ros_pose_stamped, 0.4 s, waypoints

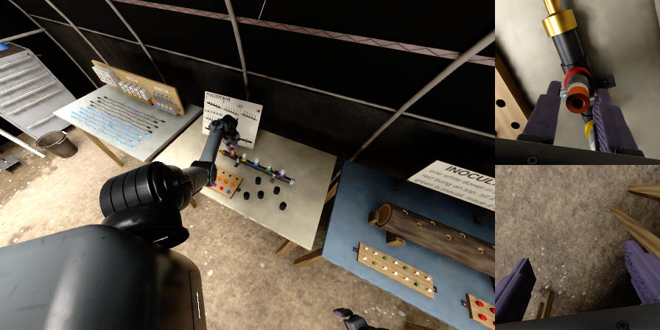R 469 -163 925, 0 0 -100, 0 100 0, 94. L 283 747 930, 0 0 -100, 96 27 0, 35. Base. Head 73 55. Camera 181 69 1719, 16 55 -82, 96 -29 0
right_pose: {position: {x: 0.4686, y: -0.1630, z: 0.9255}, orientation: {x: 0.000, y: 1.000, z: 0.000, w: 0.000}}
right_gripper: {position: 0.0940}
left_pose: {position: {x: 0.2834, y: 0.7471, z: 0.9299}, orientation: {x: -0.604, y: -0.797, z: -0.002, w: 0.001}}
left_gripper: {position: 0.0355}
base: {forward: 0.0000, left: 0.0000, turn_left: 0.000}
head: {pan: 1.282, tilt: 0.958}

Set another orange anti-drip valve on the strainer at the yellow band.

right_pose: {position: {x: 0.4689, y: -0.1630, z: 0.9254}, orientation: {x: 0.000, y: 1.000, z: 0.000, w: 0.000}}
left_pose: {position: {x: 0.2609, y: 0.7386, z: 0.9693}, orientation: {x: -0.605, y: -0.796, z: 0.001, w: -0.001}}
base: {forward: -0.0001, left: 0.0001, turn_left: 0.000}
head: {pan: 1.278, tilt: 0.959}
